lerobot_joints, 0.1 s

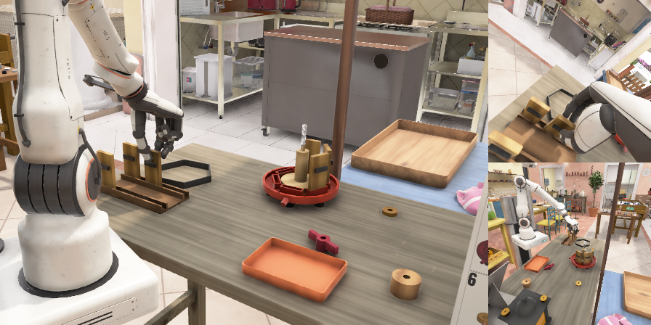R joints -51 -2 133 -55 28 64, 408 349 110, 0 0 -100, 94 35 0, 26, tips 21 43 176, 33 90 178, 9 90 178, -14 57 94, -30 56 84. Torso joints 461. Base. Camera -152 -791 589, 56 74 -37, 80 -59 2
{"j1.pos": -50.7, "j2.pos": -2.5, "j3.pos": 132.8, "j4.pos": -55.3, "j5.pos": 27.7, "j6.pos": 63.8, "grip.pos": 19, "thumb_x.pos": 20.7, "thumb_y.pos": 42.6, "thumb_z.pos": 176.2, "index_x.pos": 33.3, "index_y.pos": 89.6, "index_z.pos": 177.8, "middle_x.pos": 9.1, "middle_y.pos": 90.1, "middle_z.pos": 177.9, "ring_x.pos": -13.9, "ring_y.pos": 57.1, "ring_z.pos": 94.0, "little_x.pos": -30.1, "little_y.pos": 55.8, "little_z.pos": 84.4, "t1.pos": 461.2, "forward.pos": 0.0, "left.pos": 0.0, "turn_left.pos": 0.0}

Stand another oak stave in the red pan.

{"j1.pos": -50.7, "j2.pos": -2.2, "j3.pos": 133.0, "j4.pos": -56.1, "j5.pos": 27.3, "j6.pos": 65.0, "grip.pos": 19, "thumb_x.pos": 20.8, "thumb_y.pos": 42.6, "thumb_z.pos": 176.2, "index_x.pos": 33.3, "index_y.pos": 89.7, "index_z.pos": 177.8, "middle_x.pos": 9.1, "middle_y.pos": 89.9, "middle_z.pos": 177.2, "ring_x.pos": -14.0, "ring_y.pos": 57.5, "ring_z.pos": 94.1, "little_x.pos": -29.7, "little_y.pos": 55.8, "little_z.pos": 84.4, "t1.pos": 461.2, "forward.pos": -0.1, "left.pos": -0.2, "turn_left.pos": 0.0}
